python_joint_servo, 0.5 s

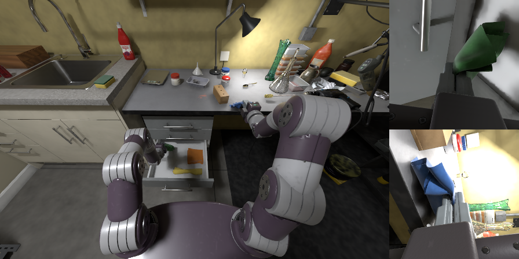R joints 16 16 15 118 -20 -52 -79, 595 -276 868, 99 1 -14, 14 0 99, 6. L joints 8 57 40 78 -9 -54 -89, 589 235 489, 85 0 -53, -52 1 -85, 6. Torso joints 420. Base. Head 0 48. Camera 21 0 1294, 67 0 -74, 0 -100 0
right.servo_j([0.276, 0.281, 0.256, 2.062, -0.355, -0.913, -1.384])
right.gripper.move(0.006)
left.servo_j([0.140, 0.999, 0.704, 1.361, -0.153, -0.944, -1.560])
left.gripper.move(0.006)
torso.move(0.420)
base.move(0.000, 0.000, 0.000)
head.move(-0.002, 0.838)

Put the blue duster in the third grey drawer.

right.gripper.move(0.000)
left.servo_j([0.145, 1.006, 0.711, 1.394, -0.155, -0.838, -1.567])
left.gripper.move(0.007)
